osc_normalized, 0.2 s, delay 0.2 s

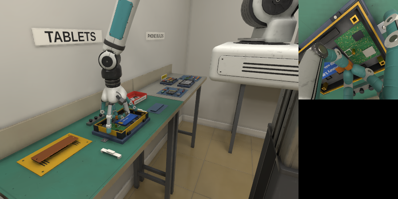R 537 97 62, 0 -8 -100, 100 -1 0, 11, tips 0 -13 132, 92 -30 144, 8 11 132, -8 11 132, -99 -32 141. Base. Camera 105 640 401, 43 -83 -35, -89 -46 1

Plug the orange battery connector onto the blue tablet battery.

[0.001, 0.001, -0.002, 0.000, 0.000, 0.000, 1.00, 0.000, 0.000, 0.000, 0.000, 0.000, 0.000, 0.000, 0.000, 0.000, 0.000, 0.000, 0.000, 0.000, 0.000, 0.000, 0.000, 0.000, 0.000]
